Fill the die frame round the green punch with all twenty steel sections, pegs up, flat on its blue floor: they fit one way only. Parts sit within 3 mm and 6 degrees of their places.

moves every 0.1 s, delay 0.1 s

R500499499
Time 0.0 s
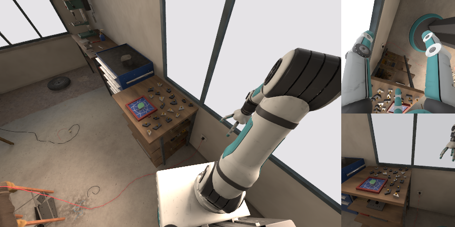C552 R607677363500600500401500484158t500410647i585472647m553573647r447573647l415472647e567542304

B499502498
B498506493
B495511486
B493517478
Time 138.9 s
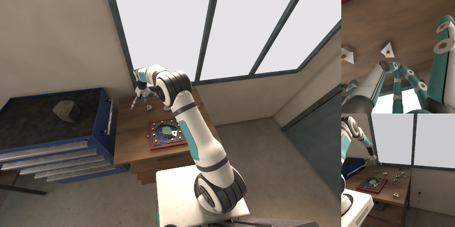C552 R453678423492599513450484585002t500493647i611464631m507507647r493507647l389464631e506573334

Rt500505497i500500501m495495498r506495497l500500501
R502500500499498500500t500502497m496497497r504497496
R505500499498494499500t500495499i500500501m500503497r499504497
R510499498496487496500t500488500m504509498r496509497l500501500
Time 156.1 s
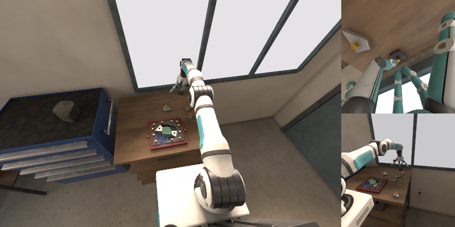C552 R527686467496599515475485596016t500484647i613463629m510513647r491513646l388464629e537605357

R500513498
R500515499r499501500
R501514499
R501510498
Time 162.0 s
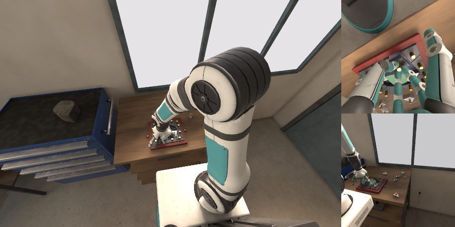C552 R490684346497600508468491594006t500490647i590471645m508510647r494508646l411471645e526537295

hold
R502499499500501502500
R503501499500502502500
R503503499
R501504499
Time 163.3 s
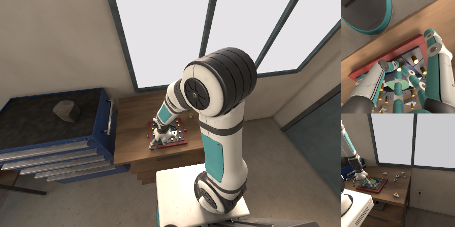C552 R490690345496600508470491595006t500490647i590471645m508510647r494508646l411471645e524539299

R502502499
R502500499
R501499499t501515491
hold
Rt501515491r510492493
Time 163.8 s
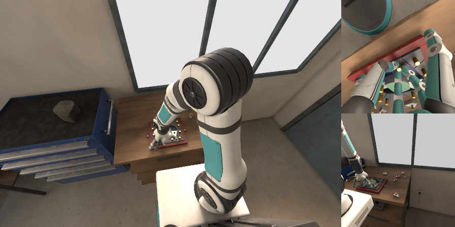C552 R491691345496600508470491595006t500490647i590471645m508510647r494508646l411471645e523540300

R501500499t500507496m495494496r505496497
Rt500499500m500500501r500499500
Rm500501500r500501500
Rr500501500
Rt500500499m500500499r500501499
Rt500498499m501501499r499501499
Rt500496500m502503499r498503499
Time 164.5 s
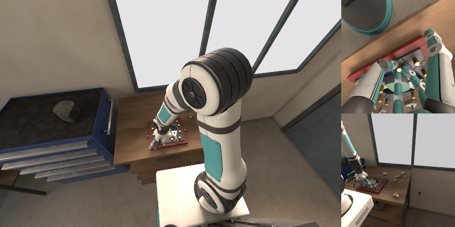C552 R491691345496600508470491595010t500488647i590471645m509512647r492510647l411471645e523540300

Rm503503499
Ri504499498m501502500l496499498
Ri513496492m500500501l487496492
Ri518494489r500500501l485495491
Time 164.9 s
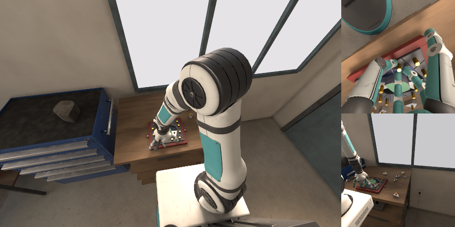C552 R491691345496600508470491595017t500484647i591470644m511515647r491513646l409471644e523540300

Ri515495490m499498500l485495490
R501495500i511496492l488496491
R501488500l492497493
R505482505500496500500i504499496
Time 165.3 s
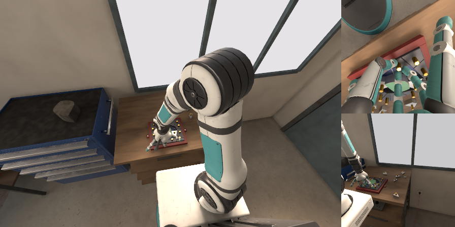C552 R491690345496600508470491595016t500484647i609465633m510513647r491513647l391465632e523540299

R510480512499490500500i503499497
R515484522499483500500
R521492532499476499500
R525498538499471499500
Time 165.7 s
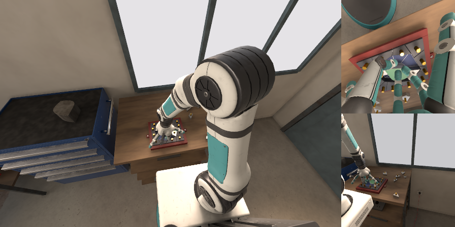C552 R495683352495600506452492587016t500484647i612464629m510513647r491513647l388464630e528537297

R527499542499468499500
R529499543499466498500
R531500546500464498500
R533500550500461498500
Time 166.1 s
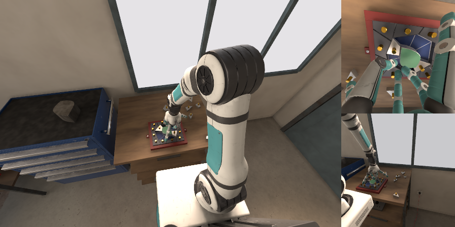C552 R507683371494600501417495555016t500484647i612463629m510513647r491513647l388464630e531541307

R534499552501460498500
R535499552501460498500
R535499551501459498500
R534499551501459498500
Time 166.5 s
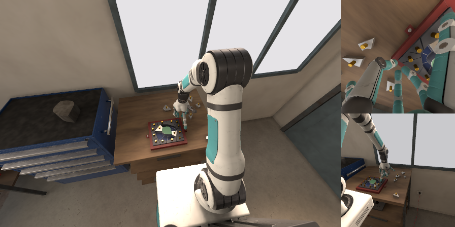C552 R521683393496600498400496498016t500484647i612463629m510513647r491513647l388464630e535548320

R533499550502461498500
R532500548502463498500
R526500539502469499500
R519501529502477499500
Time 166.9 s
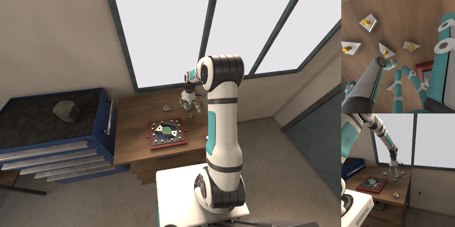C552 R535683415499600498417499444016t500484647i612463629m510513647r491513647l388464630e540558333

R511503516502486499500
R506505507501494500500
R502504501501498500500
hold
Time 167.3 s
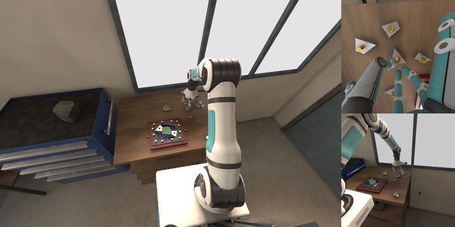C552 R539685421500600499429499430016t500484647i612463629m510513647r491513647l388464630e542563338

hold
R500499500500500500500
hold
hold
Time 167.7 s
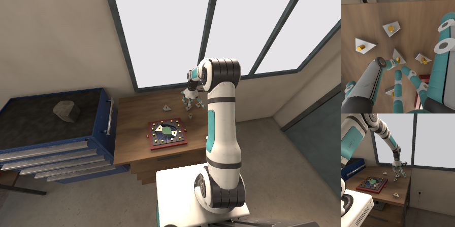C552 R539685421500600500429500430016t500484647i612463629m510513647r491513647l388464630e542563338

R501506498t500499500m500501500r499501500
R500513498500499500500t500498500m501502500r499502500
R500517499
R500516499
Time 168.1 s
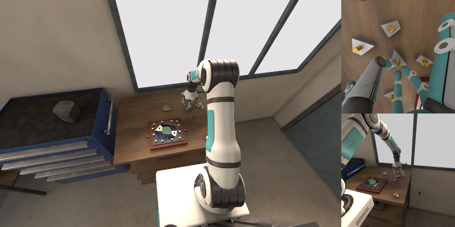C552 R539689421500600500430500429018t500483647i612463629m510514647r490514647l388464630e542565339

R501511499
R501507498
hold
R501500499
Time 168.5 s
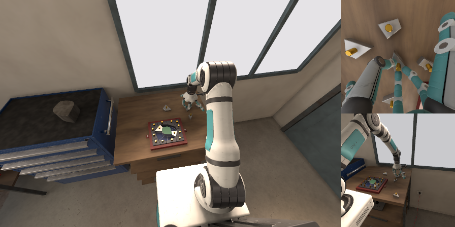C552 R539694421500600500430500429020t500482647i612463629m511515647r490514647l388464630e542568341

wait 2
Rt500503500m498498500r501498500
Rt500506500m497495500r503495500
Rm497495500
Rt500506499m496495499r504495499
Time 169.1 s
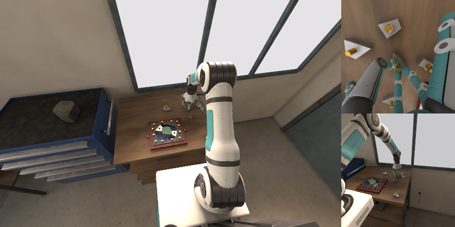C552 R539694421500600500430500429013t500486647i612463629m509512647r491512647l388464630e542568341

Rt500506499m496495499r504495499
Rt500503498m498497498r502497498
Rt500508495i497501503m495493495r505493495l503501503
Rt500514490i494502505m492489491r508489491l506502505
Rt500515490i494502505m491489491r509489491l506502505
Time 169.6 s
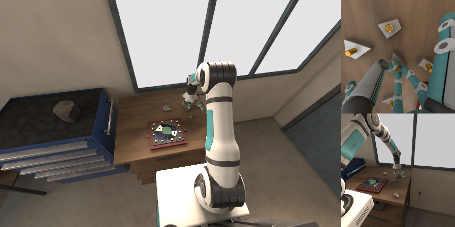C552 R539694421500600500430500429008t500488647i612464630m508510647r493510647l388464630e542568341

Ri494502505l506502505
Ri494502505l506502505
Ri494502504r508489492l506502504
Ri494502504l506502504
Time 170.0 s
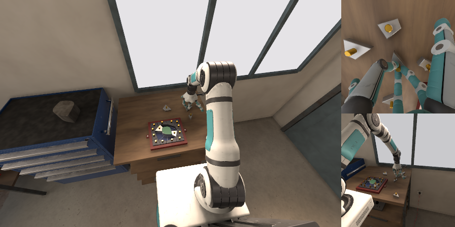C552 R539694421500600500430500429006t500489646i605466636m507509646r493509646l395466636e542568341

Ri494502504m492489492l506502504
R500497499i493502504l507502504
R500491499i493502504l507502504
R500484498i494502503l506502503
